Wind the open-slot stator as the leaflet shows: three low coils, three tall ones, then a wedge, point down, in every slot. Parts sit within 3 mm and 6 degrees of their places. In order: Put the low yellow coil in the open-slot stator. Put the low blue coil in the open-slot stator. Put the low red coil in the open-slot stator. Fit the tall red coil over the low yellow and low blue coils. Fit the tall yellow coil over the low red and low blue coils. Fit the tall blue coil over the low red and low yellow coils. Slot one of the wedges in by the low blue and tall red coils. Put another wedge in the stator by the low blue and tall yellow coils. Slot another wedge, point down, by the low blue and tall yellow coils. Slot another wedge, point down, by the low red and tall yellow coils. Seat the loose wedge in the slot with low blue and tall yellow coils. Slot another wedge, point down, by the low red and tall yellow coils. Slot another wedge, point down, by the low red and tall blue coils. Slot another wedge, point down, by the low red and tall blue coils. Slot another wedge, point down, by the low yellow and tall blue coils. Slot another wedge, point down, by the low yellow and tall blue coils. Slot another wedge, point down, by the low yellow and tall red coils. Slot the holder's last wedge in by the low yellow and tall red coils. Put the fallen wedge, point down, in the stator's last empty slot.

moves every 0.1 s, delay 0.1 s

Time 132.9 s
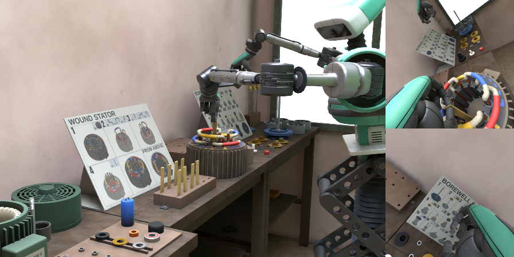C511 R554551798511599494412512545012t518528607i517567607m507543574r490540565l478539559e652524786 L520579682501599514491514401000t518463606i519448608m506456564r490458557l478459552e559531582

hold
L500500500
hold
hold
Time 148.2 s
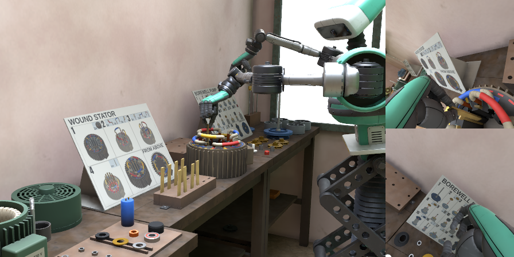C511 R554551798511599494412512545012t518528607i517567607m507543574r490540565l478539559e652523786 L514582692494597478591515538000t515462624i517447626m506456569r490459561l478460555e560534629

L496474498
L497482499
L499490500
L500496500
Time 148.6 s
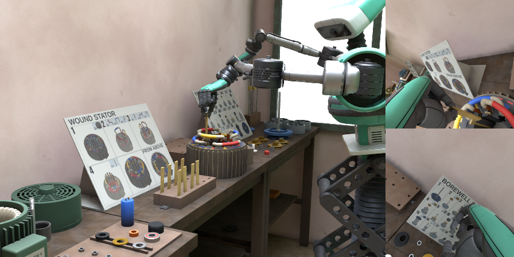C511 R554551798511599494412512545012t518528607i517567607m507543574r490540565l478539559e652523786 L513572691494597478591514538000t515462624i517447626m506456569r490459561l478460555e560530628

hold
hold
hold
L499501500
L497502499500499500500
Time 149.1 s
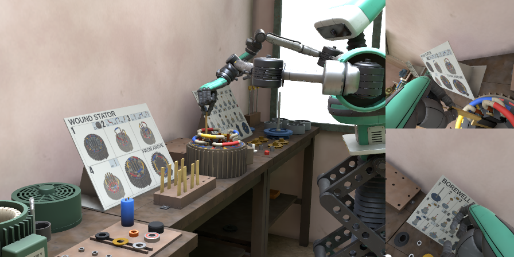C511 R554551798511599494412512545012t518528607i517567607m507543574r490540565l478539559e652523786 L513571691494597478591514538000t515462624i517447626m506456569r490459561l478460555e560530628

L495503498499498500500
L495504498
L495504498499499501500
L496503498500499501500
